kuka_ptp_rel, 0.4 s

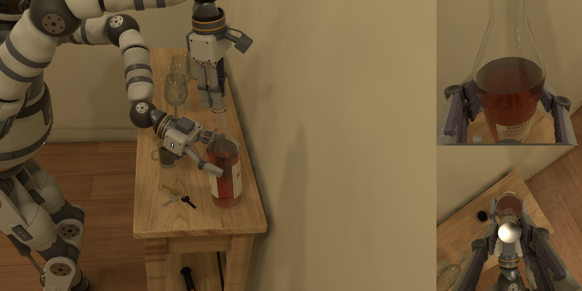R joints 163 6 5 52 -9 -88 -145, 500 -255 309, 15 -1 -99, -56 -82 -7, 31. L joints 118 -19 61 74 -163 -49 111, 531 -259 137, 82 -53 -21, -56 -83 -8, 74. Torso joints 416. Camera 379 -1049 780, 13 79 -60, 99 -12 6

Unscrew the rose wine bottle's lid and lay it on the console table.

R: PTP_REL {A1 -2.56, A2 8.34, A3 19.25, A4 -0.03, A5 -18.57, A6 -3.08, A7 8.86}
R: GRIP(16.0)
L: PTP_REL {A1 -0.10, A2 0.00, A3 -0.04, A4 -0.05, A5 -0.04, A6 0.04, A7 0.04}
L: GRIP(57.8)
